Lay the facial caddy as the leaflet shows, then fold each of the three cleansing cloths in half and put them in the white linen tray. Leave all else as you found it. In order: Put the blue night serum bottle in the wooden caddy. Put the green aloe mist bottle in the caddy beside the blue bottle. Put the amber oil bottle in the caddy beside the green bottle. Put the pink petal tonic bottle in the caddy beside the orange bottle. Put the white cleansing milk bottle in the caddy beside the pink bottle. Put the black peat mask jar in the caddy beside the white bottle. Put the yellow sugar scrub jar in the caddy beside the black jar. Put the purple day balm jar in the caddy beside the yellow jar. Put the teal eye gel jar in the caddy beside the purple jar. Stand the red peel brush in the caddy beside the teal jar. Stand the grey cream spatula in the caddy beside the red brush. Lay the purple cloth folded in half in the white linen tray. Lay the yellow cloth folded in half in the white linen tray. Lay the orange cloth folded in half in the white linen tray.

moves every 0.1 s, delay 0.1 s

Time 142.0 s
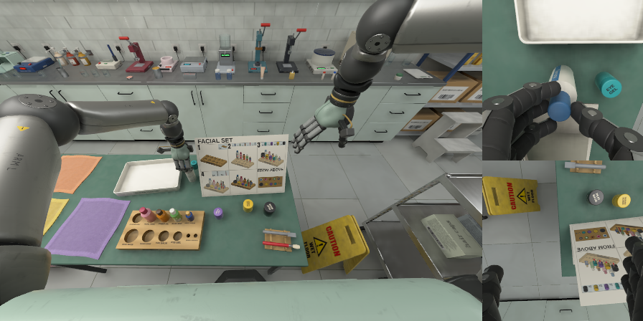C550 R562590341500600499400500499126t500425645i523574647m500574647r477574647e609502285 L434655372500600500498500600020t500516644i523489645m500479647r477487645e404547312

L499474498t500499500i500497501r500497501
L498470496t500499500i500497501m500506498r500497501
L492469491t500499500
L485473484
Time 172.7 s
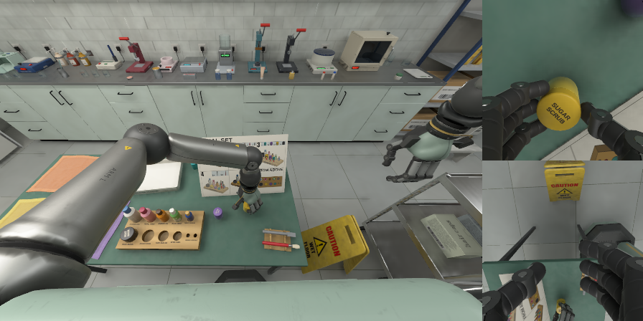C550 R614597321500600500502500400036t500472645i523526646m500526646r477526646e629505249 L508673329500600500428500569040t500526644i523477645m500468647r477478645e442568319

Lt500497500i500498501m500508499r500499501
L499495499t500499500i500497501m500507499r500497501
L499488499t500499500i500497501m500506499
L499479499t500499500i500497500e498486502
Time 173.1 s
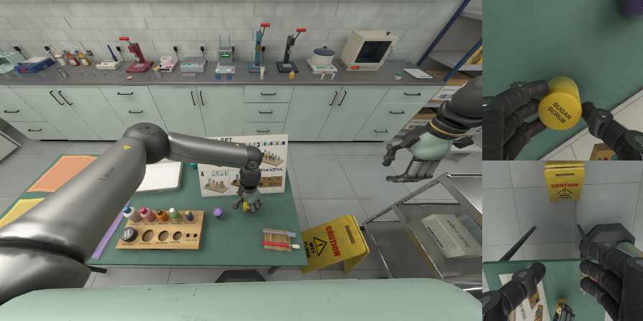C550 R614597321500600500502500400036t500472645i523526646m500526646r477526646e629505249 L508672329500600500428500569041t500528645i523476646m500469647r477476646e442567319

L499471498t500499500i500498500m500505499r500498500e498480503
L494469495t500499500
L485470489
L477479484t500497499m500506499r500501500e480478501
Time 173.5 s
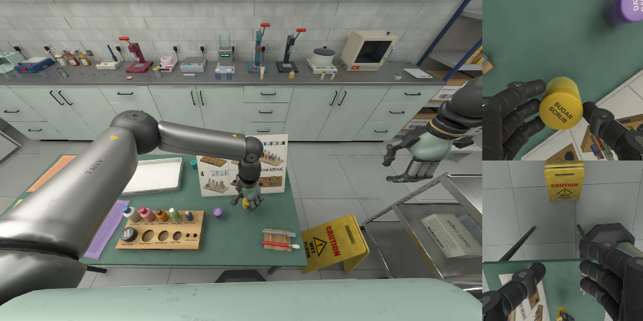C550 R614597320500600500502500400036t500472645i523526646m500526646r477526646e629505249 L505659327500600500428500569042t500529645i523474646m500469647r477474646e437558320

L471490479t500496499i500501500e478482500
L468497476m500506499e474491498
L467500476e470498496
L467500478e471500495
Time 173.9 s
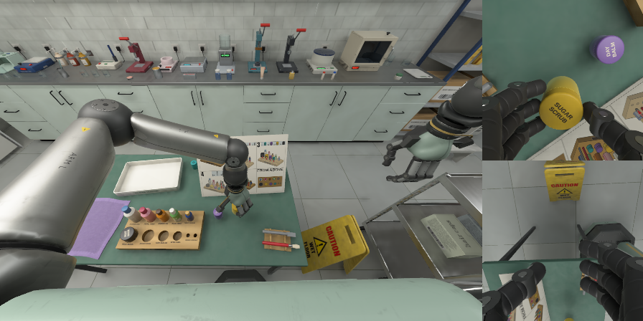C550 R614597321500600500502500400036t500472645i523526646m500526646r477526646e629505249 L494656319500600501428500569042t500529645i523474646m500470647r477475646e428553320

L467500479m500505499e472499494
L467500478t500497499
L467500478
L466500478
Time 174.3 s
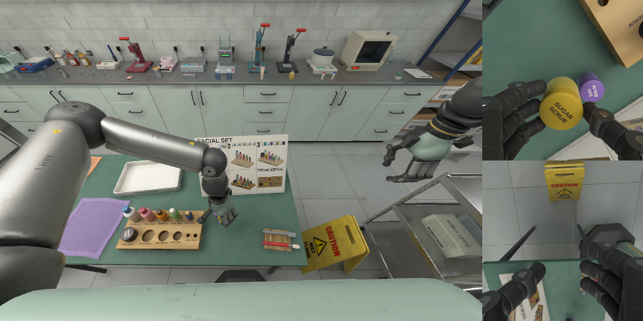C550 R614597321500600500502500400036t500472645i523526646m500526646r477526646e629505249 L478657309501600501428500569042t500529645i523474646m500470647r477475646e412553316

L466500478
L466500479m500506499
L465500481
L465500483t500496499
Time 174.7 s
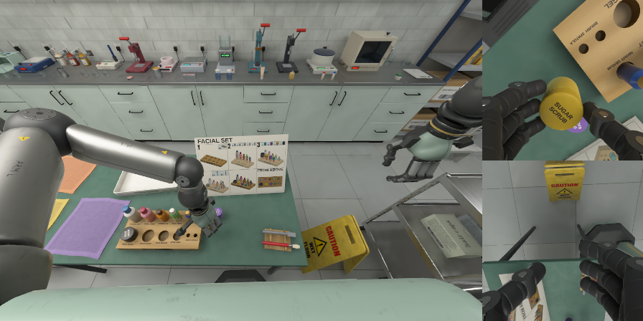C550 R614597321500600500502500400036t500472645i523526646m500526646r477526646e629505250 L465657301501600500428500569042t500529645i523474646m500470647r477475646e401553312

L464500487
L462501491
L461501494
L461501496
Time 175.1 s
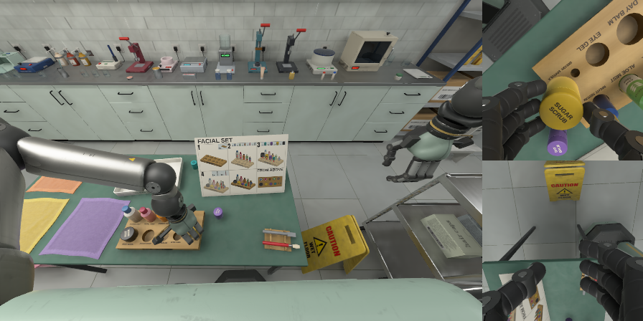C550 R614597321500600500502500400036t500472645i523526646m500526646r477526646e629505250 L447657297500600500428500569041t500529645i523474646m500470647r477475646e381553298

L461501497
L462501497
L461501497
L461501497
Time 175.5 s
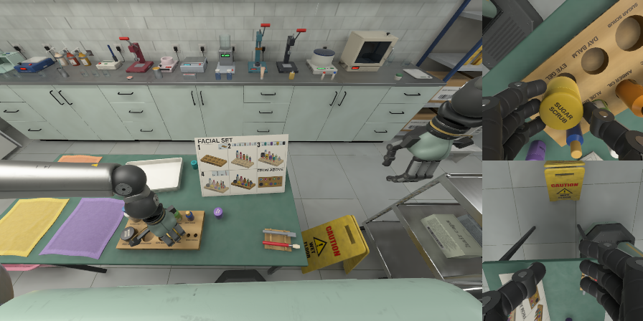C550 R614597321500600500502500400036t500472645i523526646m500526646r477526646e630505250 L432658296501600500428500569041t500529645i523474646m500470647r477475646e369553285

L462501498
L462501499
L461501500500500500500
L465502500
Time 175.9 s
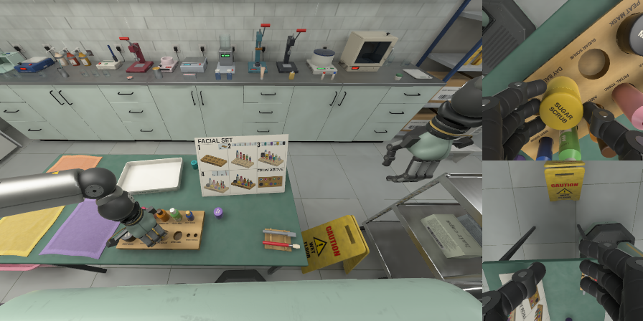C550 R614597321500600500502500400036t500472645i523526646m500526646r477526646e630505250 L416659296501600500428500569041t500529645i523474646m500470647r477475646e359553266

L470505501
L479508502
R500500499 L488511502
L495510500
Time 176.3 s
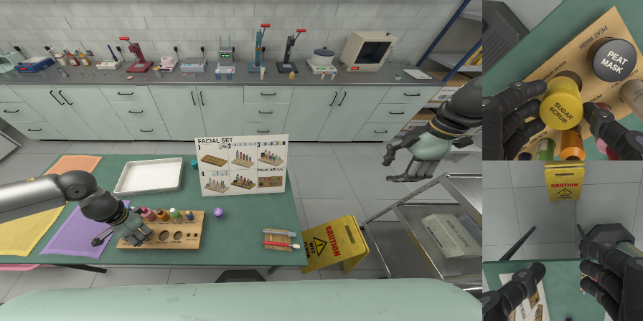C550 R614597321500600500502500400036t500472645i523526646m500526646r477526646e630505250 L404662298501600500428501569041t500529645i523474646m500470647r477475646e355554255

hold
hold
hold
hold
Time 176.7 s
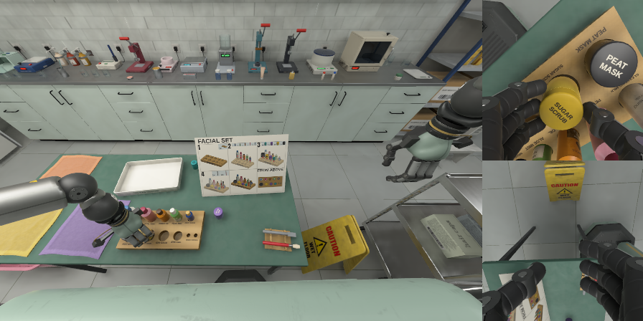C550 R614597321500600500502500400036t500472645i523526646m500526646r477526646e630505250 L403664297501600500428500569041t500529645i523474646m500470647r477475646e355555254

hold
L501499500
hold
L501499499
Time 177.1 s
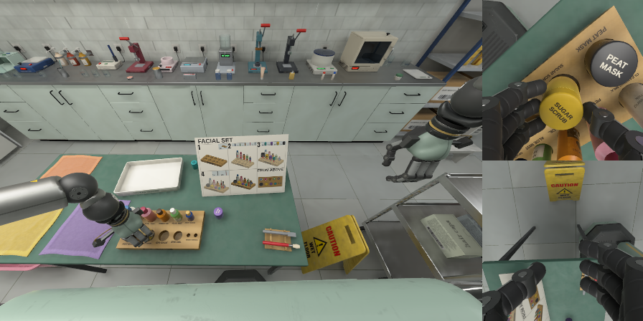C550 R614597321500600500502500400036t500472645i523526646m500526646r477526646e630505250 L404664298501600500428500569041t500529645i523474646m500470647r477475646e355555255

hold
hold
L499500499501500499500
L498501499503500498500
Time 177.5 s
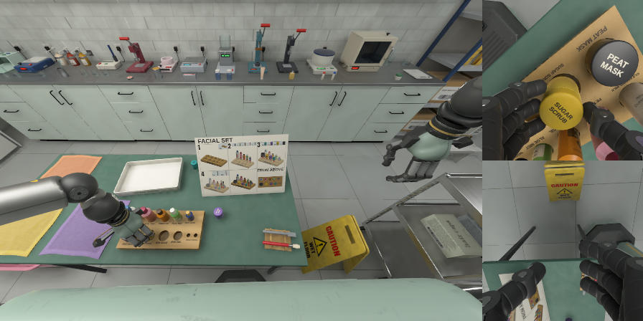C550 R614597321500600500502500400036t500472645i523526646m500526646r477526646e630505250 L404664298501600500428500569041t500529645i523474646m500470647r477475646e355555255

L498501498503500498500
L498501498503500498500
L499502499502500498500
L500503499501500499500
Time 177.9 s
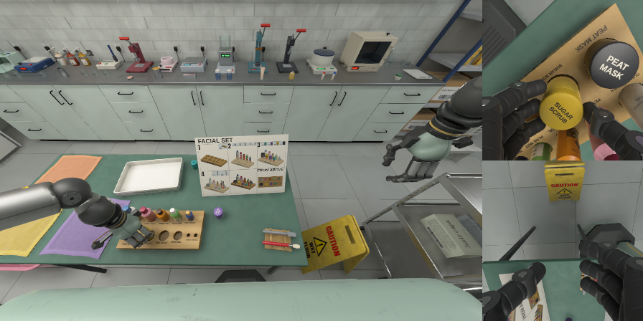C550 R614597321500600500502500400036t500472645i523526646m500526646r477526646e630505250 L403665298504600504428500569041t500529645i523474646m500470647r477475646e354555250

L500503499
L500502500
L500503500
L500503499
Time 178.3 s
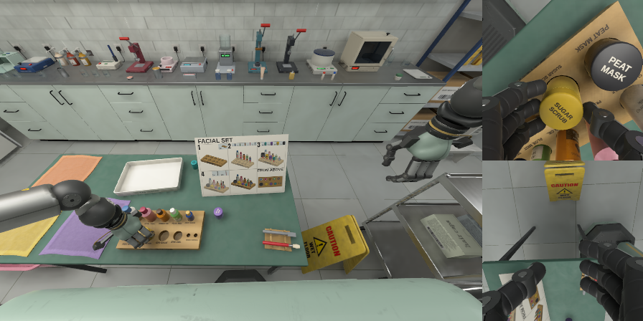C550 R614597321500600500502500400036t500472645i523526646m500526646r477526646e630505250 L403666298504600505428500569041t500529645i523474646m500470647r477475646e354556249

hold
L500500499
hold
hold
L500501499
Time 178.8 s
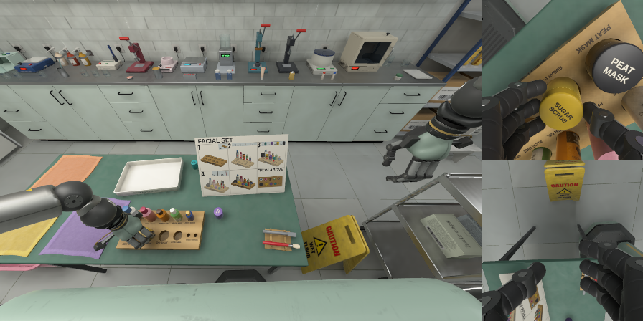C550 R614597321500600500502500400036t500472645i523526646m500526646r477526646e630505250 L403667298504600505428500569041t500529645i523474646m500470647r477475646e354556250

L500504499
L500505499
L500505499
L500505499
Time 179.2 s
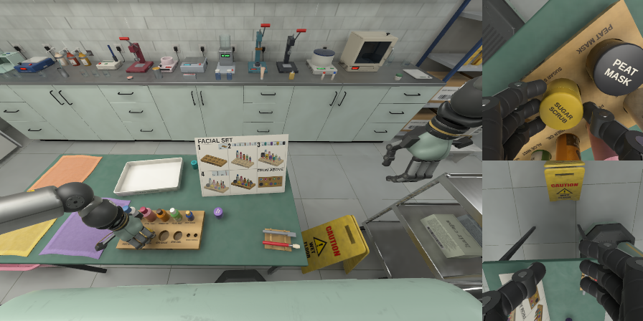C550 R614597321500600500502500400036t500472645i523526646m500526646r477526646e630505250 L403669298504600505428500569041t500529645i523474646m500470647r477475646e354557251

L500505499t500497500m500505499
L500503499t500499500m500502500
Lt500501500m500499500
Li500499500r500499500
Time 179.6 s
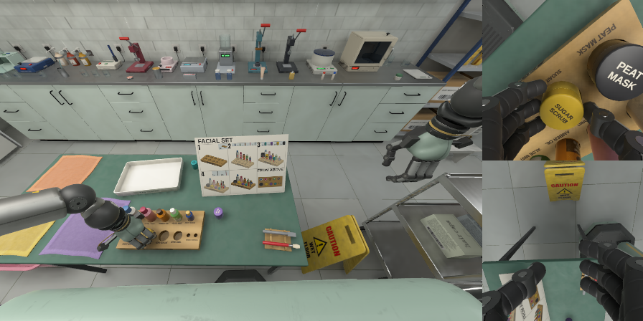C550 R614597321500600500502500400036t500472645i523526646m500526646r477526646e630505250 L403671298504600505428500569042t500529645i523474646m500470647r477475646e355557252

Lt500501500i500498500m500499500r500498500
Lt500501500m500498500
Lt500503500i500496500m500497500r500496500
Lt500507500i500492500m500494500r500491500
Lt500509500i500490500m500492500r500489500
Lt500507500m500495500
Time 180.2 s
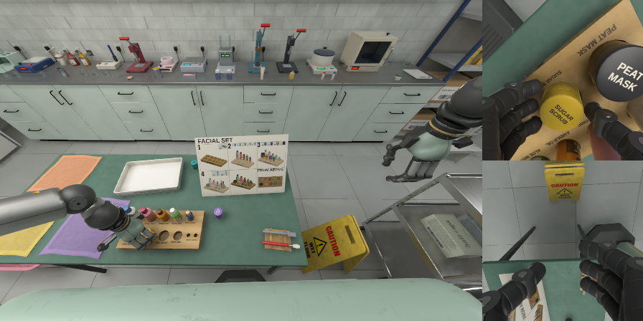C550 R614597321500600500502500400036t500472645i523526646m500526646r477526646e630505250 L403671298504600505428500569052t500534645i523468646m500465647r477469646e355557252

Lm500498500
hold
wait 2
L500492499
L502483499
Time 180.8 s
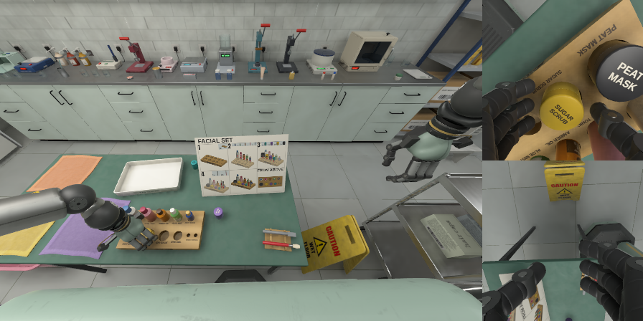C550 R614597321500600500502500400036t500472645i523526646m500526646r477526646e630505250 L403671298504600505428500569060t500539645i523463646m500461647r477462646e355557252

L508477498
L515476496t500502500i500498500m500499500r500498500
L526482495
L536492495t500502500
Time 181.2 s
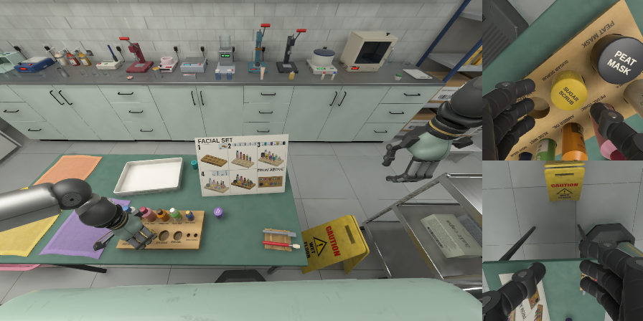C550 R614597321500600500502500400036t500472645i523526646m500526646r477526646e630505250 L408662297504600505428499569061t500540645i523462646m500461647r477462646e355555252

L542497496499500501500m500499500
L543499498e518500553
L543499500
L543499502499500500500
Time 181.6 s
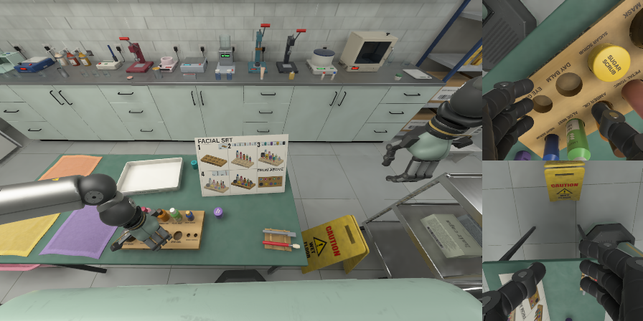C550 R614597321500600500502500400036t500472645i523526646m500526646r477526646e630505250 L423660295503600504428499569063t500541645i523461646m500461647r477461646e359556267

L543499501
L543499502499500501500
L542500502499500501500
L543500503499500501500e545503545
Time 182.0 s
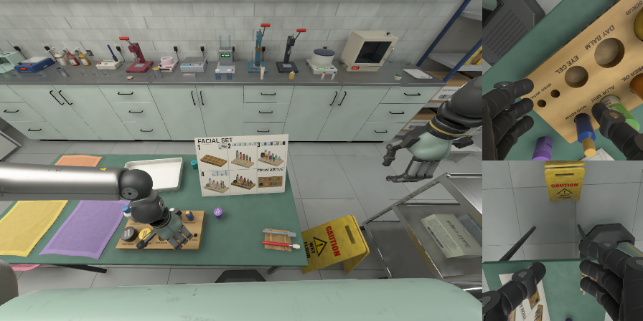C550 R614597321500600500502500400036t500472645i523526646m500526646r477526646e629505250 L442660296502600503428500569063t500541645i523461646m500460647r477461646e373558290

L542499504e545502538
L541499508499500500500e546502532
L536500517499500500500
L528499527
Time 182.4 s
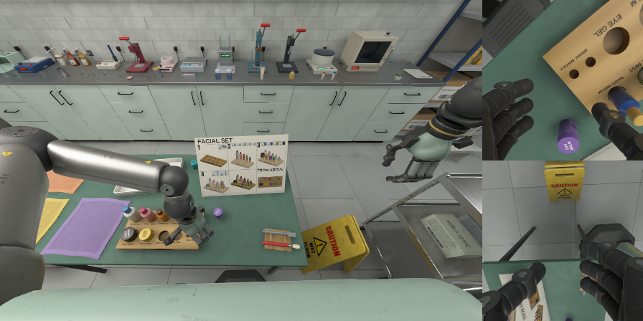C550 R614597321500600500502500400036t500472645i523526646m500526646r477526646e629505250 L461660298501600501428500569063t500541645i523461646m500460647r477461646e393559307

L520499533499500500500
L514500534
L511500531
L508502525
